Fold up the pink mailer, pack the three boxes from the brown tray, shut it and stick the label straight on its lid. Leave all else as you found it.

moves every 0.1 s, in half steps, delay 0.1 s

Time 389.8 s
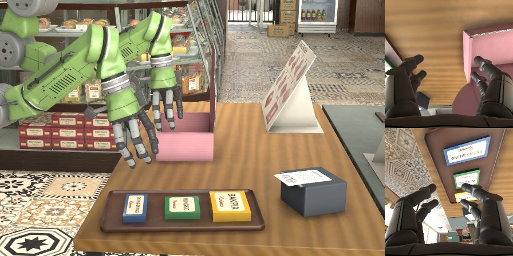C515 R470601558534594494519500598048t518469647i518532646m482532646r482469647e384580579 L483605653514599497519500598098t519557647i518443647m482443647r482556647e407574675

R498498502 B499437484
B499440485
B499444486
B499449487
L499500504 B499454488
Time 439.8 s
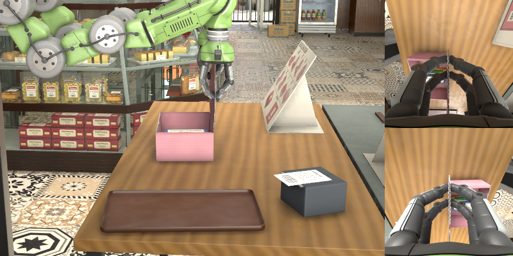C515 R516589667498600500400498499000t519495645i518507645m482507645r482495645e443547661 L516589746498600500600502500000t519504646i518492646m482494646r482506645e443548751

R484498500500522496500 L484498500500478496500
R476500502500532494500 L476498498500468494500
R474500502502536492500 L474500498498464494500
R474500504502536492500e476518500 L474500498498464492500
R476500504502538494500e474510500 L476500496498462492500
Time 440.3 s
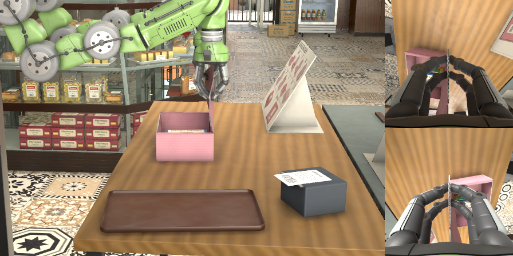C515 R512589667503600500403503523000t519495645i518507645m482507645r482495645e436552661 L512590746503600499597498523000t519504646i518492646m482493646r482505645e436551751

R476502506502538494500e476512502 L478502494498462494500
R476502506502536494500e476516502 L478502494498464494500
R478502506502536494500e476514502 L478502494496464494500
R478502508504536494500e474514502 L478502492496462494500
R478504510504538494500e488506500 L478502492496462494500e478520498
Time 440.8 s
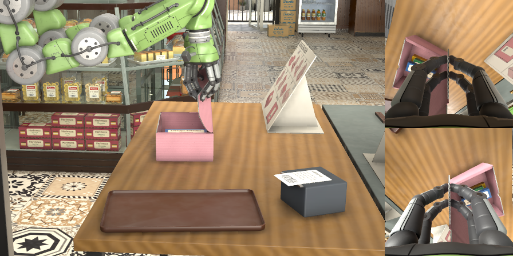C515 R507590668509600499416508553000t519495645i518507645m482507645r482495645e428556661 L507590744509600500584493554000t519504646i518492646m482493646r482505645e427554751

R480504510504538494500 L480502492496464494500
R480504510506536492500 L482504490496464494500
R480504512506536492500 L482504490494464492500
R482506512506536494500 L482504490494464492500
R482506512506536494500 L482504490494464494500
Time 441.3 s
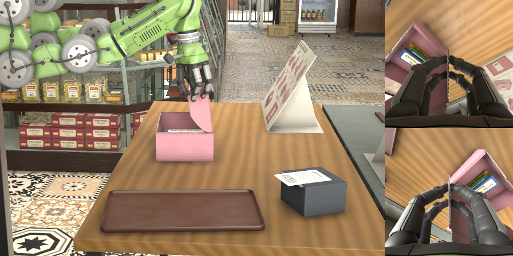C515 R502591671515599500439510579000t519495645i518507645m482507645r482495645e422562662 L502591742516599500561491579000t519504646i518492646m482493646r482505645e420558750

R484506512506536494500 L484504488494464494500
R484506514508536492500 L486504488492464492500
R486506514508536492500 L486504488492464492500
R486506514508536494500 L486504486492464494500
R488506514510536494500 L488504486492464494500
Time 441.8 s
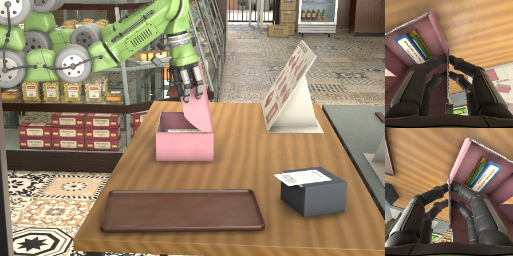C515 R499592674522598499469508595000t519495645i518507645m482507645r482495645e418568663 L499593739522598500532493595000t519504646i518492646m482493646r482505645e415562750

R488506514510536492500 L488504486490464492500
R488506514510536492500 L488504486490464492500
R490506514510534492500 L490504486490466492500r500458464
R488510512508530488500 L486508488492470488500
R478518510506522480500 L478516492494480478500
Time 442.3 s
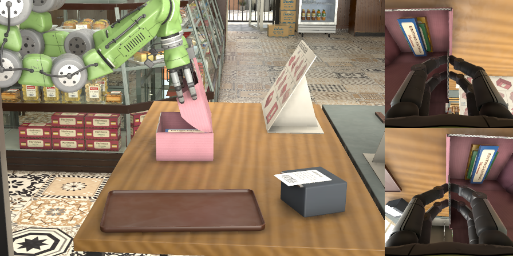C515 R496594678529596500501500600000t519495645i518507645m482507645r482495645e414576664 L496594735529596499500501600000t519504646i518492646m482493646r482505645e409567749

R470526506504512470500 L470524496496488470500
R468532502502504464500 L466530498498496464500
R468536500500500462500 L466534500500500462500
R470538500500500462500 L470536500500500462500
R474540500500500462500 L474536500500500464500
